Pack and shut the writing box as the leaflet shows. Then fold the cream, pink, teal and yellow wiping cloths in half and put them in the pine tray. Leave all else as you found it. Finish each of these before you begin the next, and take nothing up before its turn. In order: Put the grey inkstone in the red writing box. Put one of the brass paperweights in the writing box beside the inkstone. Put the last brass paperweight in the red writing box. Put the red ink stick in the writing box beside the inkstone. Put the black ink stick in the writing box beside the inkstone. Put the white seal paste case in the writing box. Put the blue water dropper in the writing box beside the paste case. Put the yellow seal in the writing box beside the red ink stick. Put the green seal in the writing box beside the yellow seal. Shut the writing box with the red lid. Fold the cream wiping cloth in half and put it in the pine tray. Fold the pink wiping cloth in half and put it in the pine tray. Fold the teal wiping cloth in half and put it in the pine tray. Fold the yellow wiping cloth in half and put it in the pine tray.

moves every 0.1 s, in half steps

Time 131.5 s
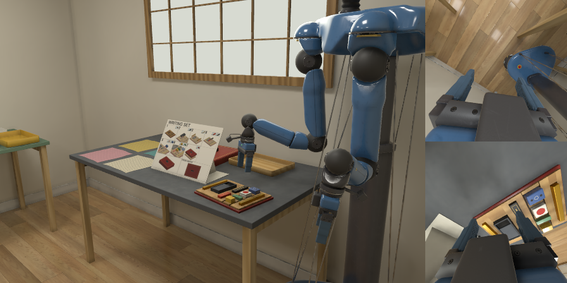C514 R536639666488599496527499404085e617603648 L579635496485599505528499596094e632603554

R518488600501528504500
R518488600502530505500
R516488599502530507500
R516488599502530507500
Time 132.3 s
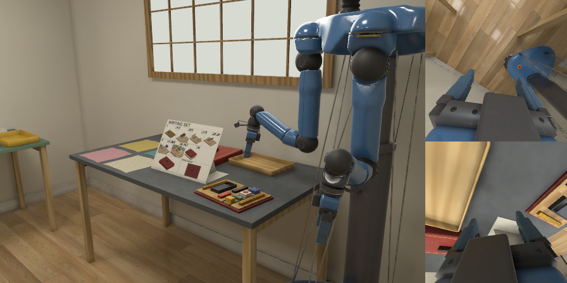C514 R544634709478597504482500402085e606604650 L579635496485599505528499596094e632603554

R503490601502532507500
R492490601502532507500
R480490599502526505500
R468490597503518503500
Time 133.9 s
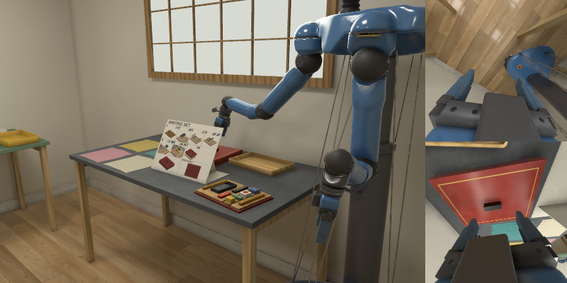C514 R505628785473595519441499420085e566573708 L579635496485599505528499596094e632603554

R465496541504506501500
R479496524
R490498509
hold
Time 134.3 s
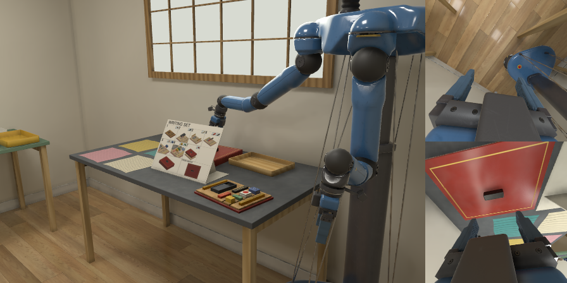C514 R500628791474594521438500421085e561563714 L579635496485599505528499596094e632603554

hold
hold
hold
R500504500 L500504500
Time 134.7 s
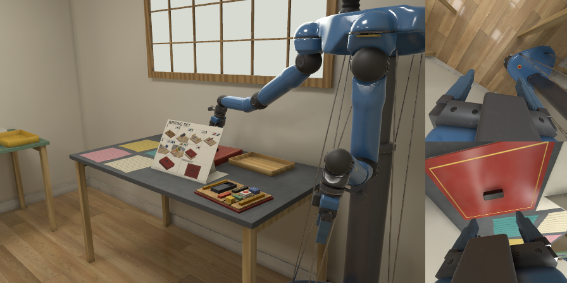C514 R500628791473594521439500421085e561563714 L579635496485599505528500596094e632603554

R500516500e499514502 L500516500e500516500
R500530500e500532500 L500530500e500534500
R500544500e500540500 L500542500e500542500
R500552500e499536502 L500552500e503540503
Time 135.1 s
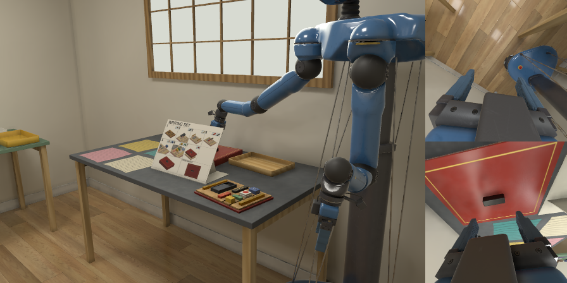C514 R500636791474594521439500421085e561569714 L579643496485599505528499596094e632609554

R500546500e499536502 L500548500e501538503
R500538500e500538500 L500538500e500538500
R500536500e500538500 L500536500e500540500
R500536500e500540500 L500536500e500540500
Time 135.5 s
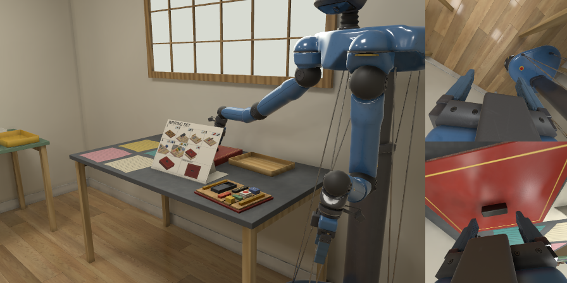C514 R500645791473594521439500421085e561577714 L579653496485599505528499596094e632618554

R500536500e500540500 L500538500e500540500
R500532500e500540500 L500532500e499540497
R500522500e501538498 L500520500e497536497
L501506498
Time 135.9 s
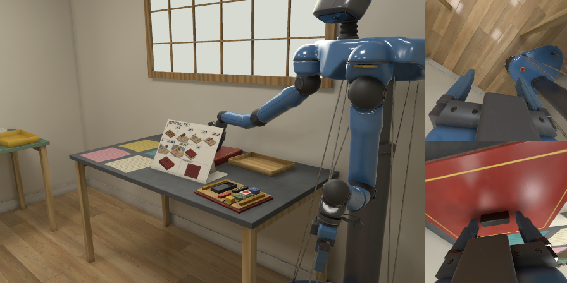C514 R500651791474594521439500421085e561586714 L579658496485599505528500596094e632626554

hold
hold
hold
hold
R500500500500500500460
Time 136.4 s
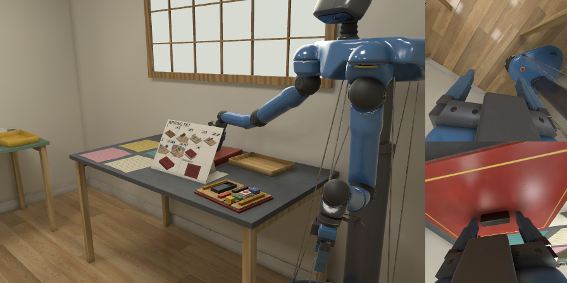C514 R500651791473594521439500421085e561586714 L579658495485599505528500596094e632627554

R500500500500500500460
R500500500500500500460
R502500501500500500460
R502498501500500500460
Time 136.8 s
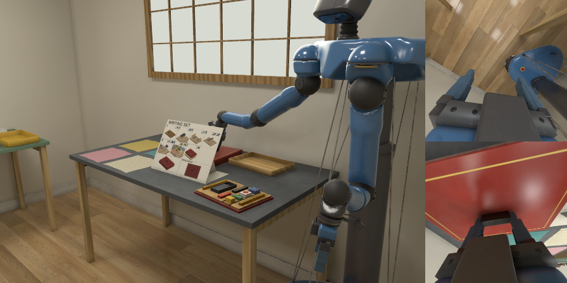C514 R500651791474594521439500421060e561586714 L579658496485599505528500596094e632627554

R501500498500500500490
R501500498500500500490
R501500498500500500490
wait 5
R500496500 L500498500
R500486500e499484502 L500486500e500486500
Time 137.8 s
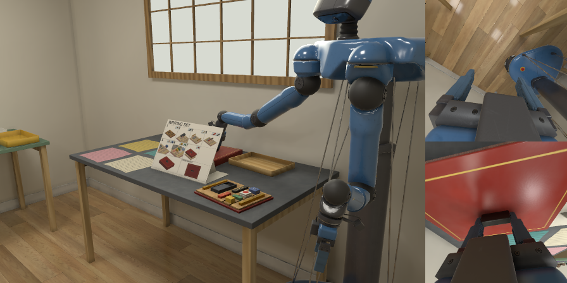C514 R500651791474594521438500421060e561586714 L579658496485599505528499596094e632627554

R500468500e499466502 L500470500e500468500
R500450500e500458500 L501456498e500458500
R501440498e501460498 L503448499e499458497
R501444498e500460500 L503450499e499458497
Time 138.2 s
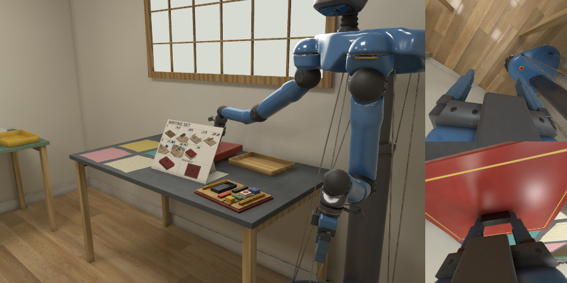C514 R500642791474594521438500421060e561579714 L579649496485599505528500596094e632619553

R500454500e500458500 L500458500e500458500
R502458501e500458500 L500458500e500460500
R502456501e500458500 L500458500e500460500
R500458500e500458500 L500460500e500458500
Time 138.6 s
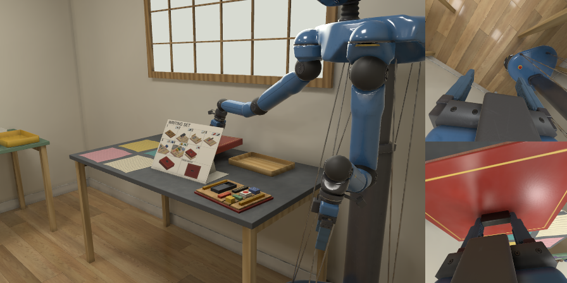C514 R500633791474594521439500421060e561569714 L579640496485599505528500596094e632609553

R501466498e499456502 L501470498e503458503
R501480498e499468502 L501486498e502472505
hold
hold
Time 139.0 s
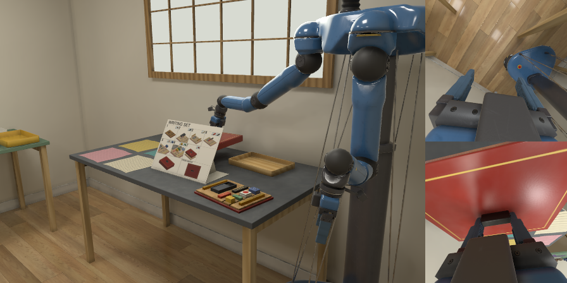C514 R500628791474594521439500421060e561563714 L579636496485599505528500596094e632603554

hold
hold
hold
B498503500
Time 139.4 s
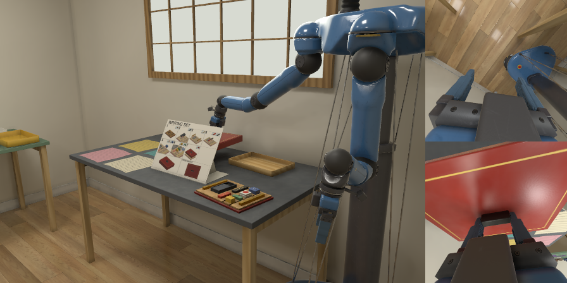C514 R500628791474594521439500421060e561563714 L579635496485599505528500596094e632603554

B493511500
R503496499 B486522500
B480531500
B477537500
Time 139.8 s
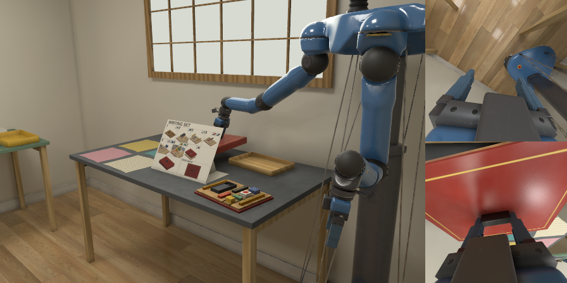C514 R508629783474594521439500421060e568563707 L587635487485599505528500596094e639603547

B475540500
L503500497 B474540500
B476537500
B481531500
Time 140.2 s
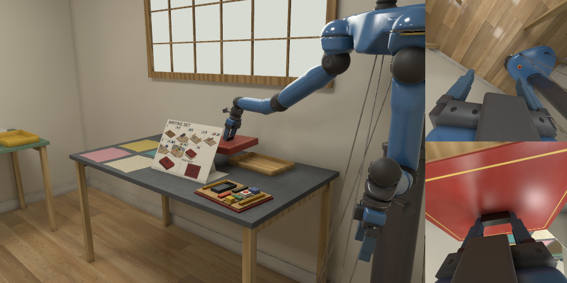C514 R523627767473594521438500421060e583563692 L602635471485599505528499596094e653603532

B486523500
B491513500
hold
hold
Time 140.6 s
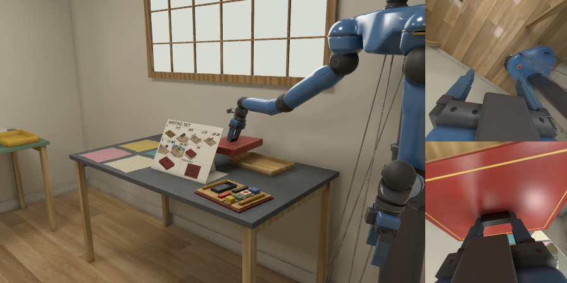C514 R528627763473594521438500421060e588563686 L607636467485599505528499596094e659603526

hold
hold
hold
hold
